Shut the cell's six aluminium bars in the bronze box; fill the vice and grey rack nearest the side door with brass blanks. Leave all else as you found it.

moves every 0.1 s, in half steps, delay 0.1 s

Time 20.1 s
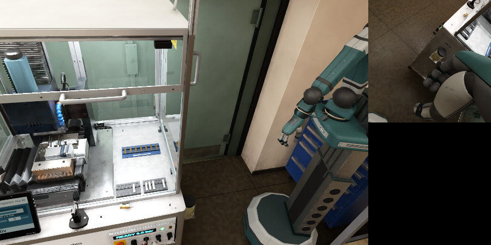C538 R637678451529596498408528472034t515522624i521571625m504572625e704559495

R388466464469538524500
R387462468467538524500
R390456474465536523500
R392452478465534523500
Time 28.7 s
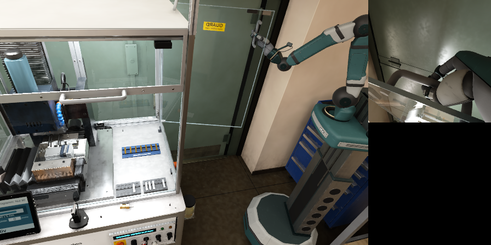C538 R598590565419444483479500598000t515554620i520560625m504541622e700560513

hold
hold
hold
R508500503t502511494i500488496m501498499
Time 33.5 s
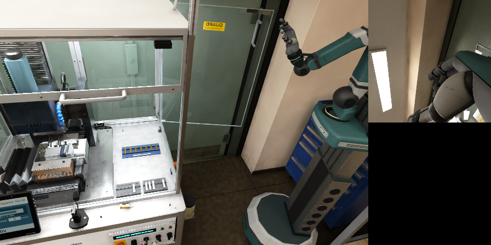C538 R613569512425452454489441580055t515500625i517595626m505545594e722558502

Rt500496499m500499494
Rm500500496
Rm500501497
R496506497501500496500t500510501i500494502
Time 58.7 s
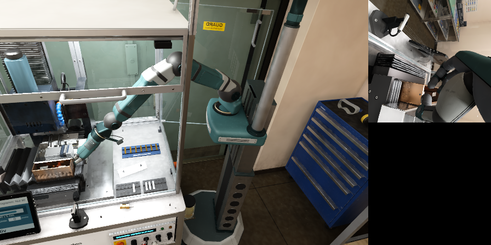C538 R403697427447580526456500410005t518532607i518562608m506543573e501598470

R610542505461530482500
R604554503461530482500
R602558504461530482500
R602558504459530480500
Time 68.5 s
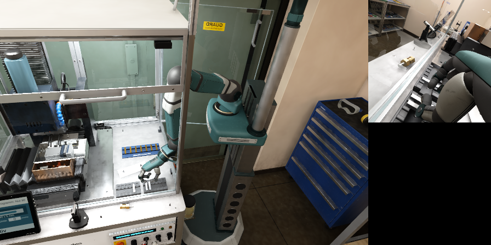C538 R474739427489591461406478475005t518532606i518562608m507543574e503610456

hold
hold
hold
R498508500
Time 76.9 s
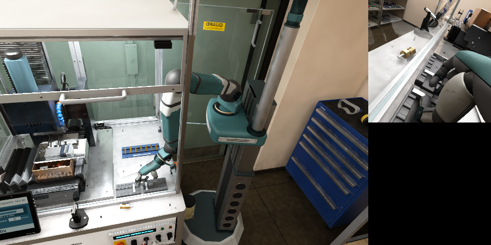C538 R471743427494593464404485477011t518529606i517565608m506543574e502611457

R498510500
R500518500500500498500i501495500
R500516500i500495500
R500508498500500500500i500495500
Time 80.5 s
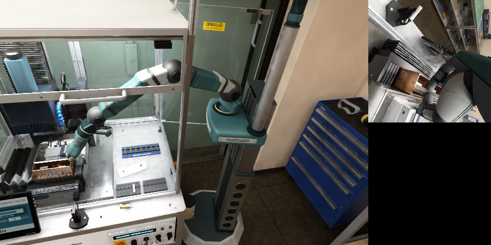C538 R389694428445575537474526407000t518535606i519554608m506545563e496609469

R456536490506490506500
R472540495502496504500
R488526497
Ri501494497
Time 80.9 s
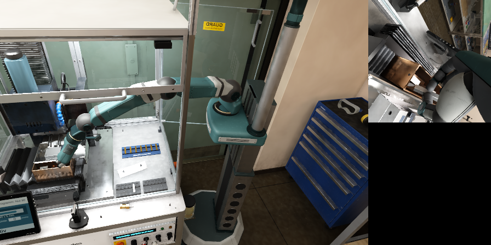C538 R378700426440571537480532407000t518535606i519554608m506545563e490627467

Rt501506497i501495497
Rt501503499i500497499
Ri500498499
Rt500501500i500499500
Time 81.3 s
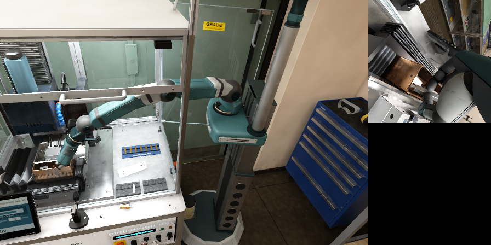C538 R378702426440571537480531407000t518535606i519554608m506545563e490629467

R498498500t500499500i500501500
R498494502t500497500i500503500
R506492502498502500500t500495499i500505499
R538486502490510496500t499492500i499511499m500499505
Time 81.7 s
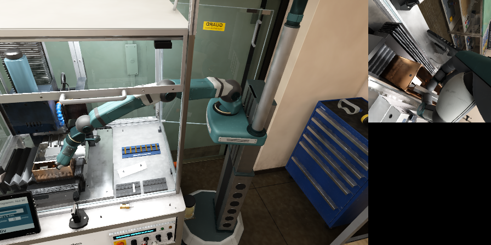C538 R378701425440571537480531407001t518534607i519555609m506545563e490629467

R572480505482520491500t500497500i499508500m500498507
R596478508477526489500m500498507
R608482507471530487500m500500506
R610494505467536485500m500500504
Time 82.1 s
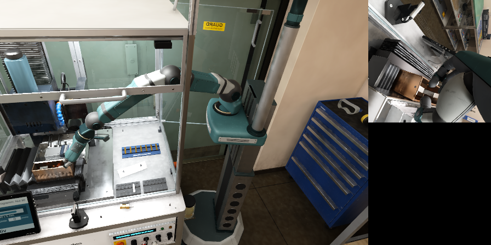C538 R391698427447577535470522407011t518529607i518565608m506543569e496609468

R604512503465538483500m500500503
R592532500465538483500
R580548497465538485500
R574558495465538485500
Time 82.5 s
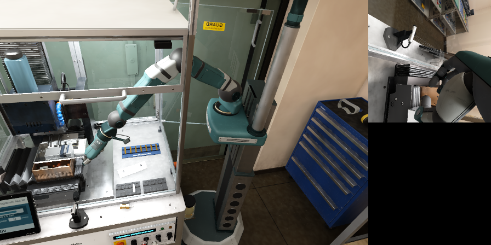C538 R414700427464590526447503415010t518529607i518565608m506543574e505594470

R572562495463536486500
R572562495463536486500
R574562495463536484500
R574562495463534484500
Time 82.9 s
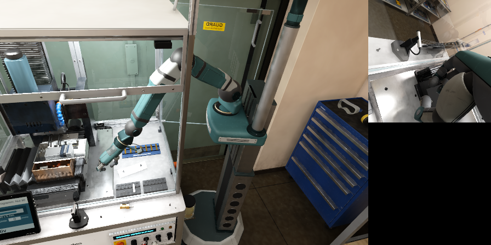C538 R430713426479597508426489434010t518529607i518565608m506543574e506594468

R574564495463534486500
R574566497463534484500
R574568497463534484500
R562572495467528485500
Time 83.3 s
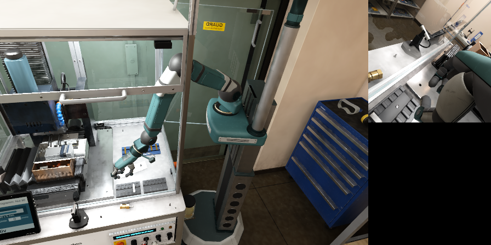C538 R446727424490598485410484459010t518529607i518565608m506543574e504598464

R540578496480518491500
R520564499490508496500
R508534500
hold
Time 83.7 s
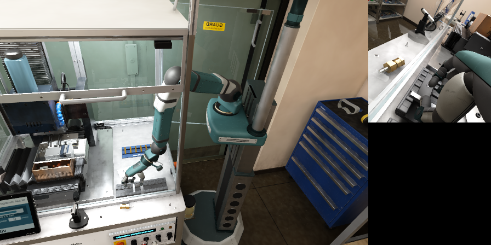C538 R455742423494595470404486475010t518529607i518565608m506543574e500610459

hold
hold
R500510500t500505500i501495500
R500518500500500498500
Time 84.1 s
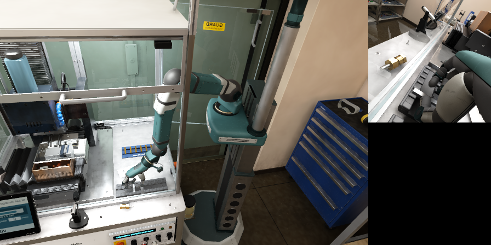C538 R456743423494595470404486475010t518529607i518565608m506543574e500612459

R500516500i500495500
R500508500500500500500i500495500
Rt500501500i500495500
Rt500502500i501494500
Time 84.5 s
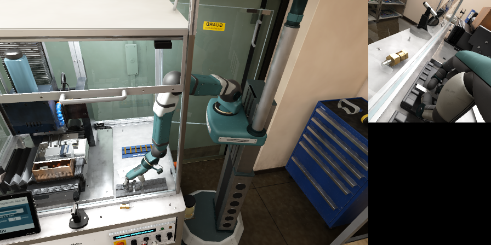C538 R456746423494595470404486475002t518534607i518559608m506543574e499614458

Rt500503500i501495500
Rt500500499i500499499
R500500502t500501498i500497498
Rt500504497i501495496m500500497
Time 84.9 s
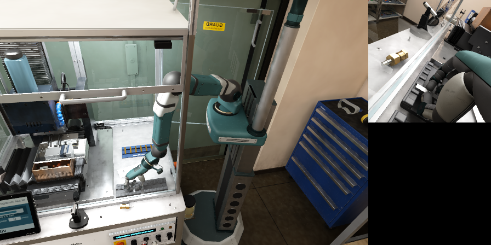C538 R456746423494595470404486475000t518535607i519555609m506543574e499614458

R500500500t500506497i501493496
R500500500m500500497
R500496500t500507497i501493497m500500497
R500492500m500500497
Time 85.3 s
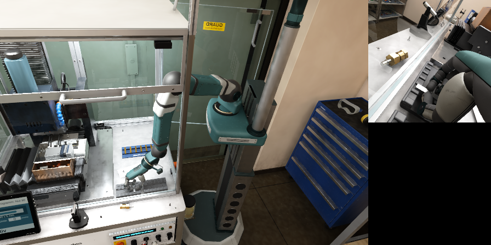C538 R456746423494595470404486475000t518535606i519554608m507543571e499614458

R500486500m500500497
R498476500502498500500t501505497i501495497m500500497
R484450501508494504500t501503498i501497498m500500497
R466426503516486507500
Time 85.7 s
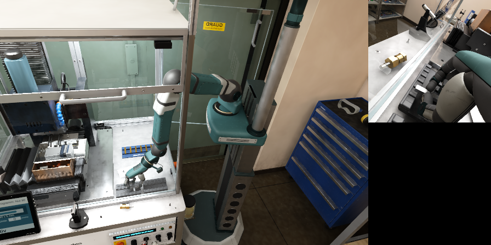C538 R455744423494595470404486475000t518535606i519554608m507543568e500611459

R444420504527478513500m500501498
R428428507535470515500t500503499m500501499
R422436507539468516500
R422438505537466516500
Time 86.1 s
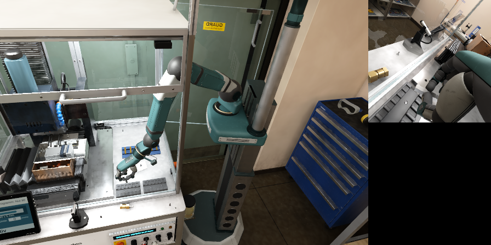C538 R444728424489599487411484458000t518535606i519554608m507544565e504600464

R422438507537466516500t500505498i500496498
R422438509537466514500m500501499
R422438509537464514500t501506497i501495497
R422440509537464514500t501507497i501494496
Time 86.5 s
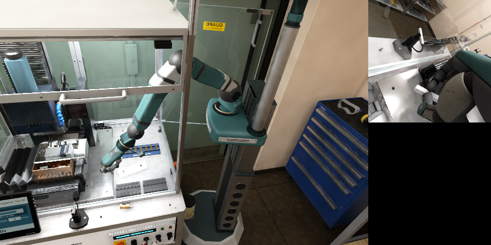C538 R427715426478597510426490433000t518535606i519554608m507545564e505595468

R424442509537464512500i501493496m500500499
R424442509537464512500
R420444509535464515500
R416448506535464515500
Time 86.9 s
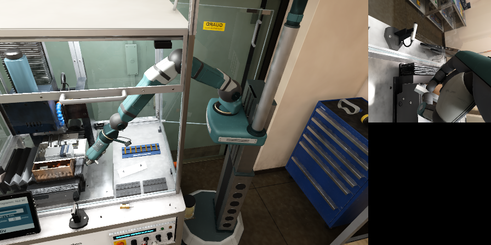C538 R410702429464589527447505415000t518535606i519554608m507545563e503596470

R412464498531466515500
R409482490525472515500
R409496486519478513500
R413506484515482513500
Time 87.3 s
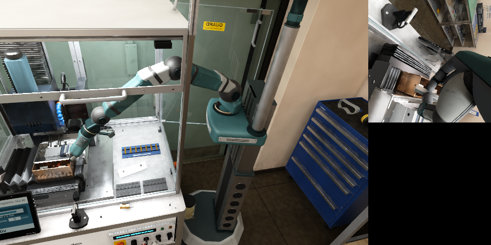C538 R391693428447577535468520407000t518535606i519554608m507545563e497605470

R423516483511484516500
R435524483507488516500
R453536488501494516500
R472542493497498516500
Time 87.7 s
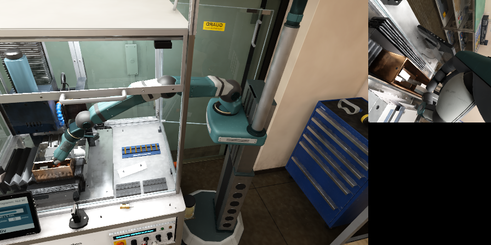C538 R376695425438570535476526407000t518535606i519554608m507545563e490627468

R488528497
R498510498498500506500
R500502498t501505497i501495497
Rt501503498i501497498
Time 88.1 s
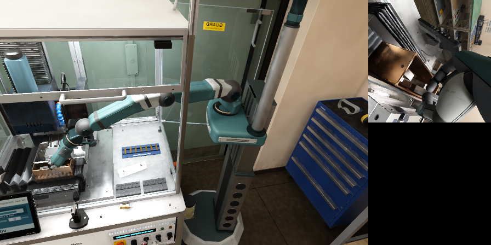C538 R370701424431564534476523406000t518535606i519554608m507545563e489635467

Rm500500501
Rt501503499
Rm500499502
Rt500502499i500499499m500500501
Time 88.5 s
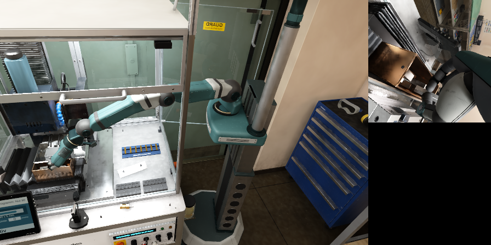C538 R370701424431564533476523406000t518535606i519554608m507545563e489635467

R500498500t499500500i499500500m500500499
R500496500t500498500i500502500
R500494500t500495500i500504500
R504492506494508494500t500495501i500504500
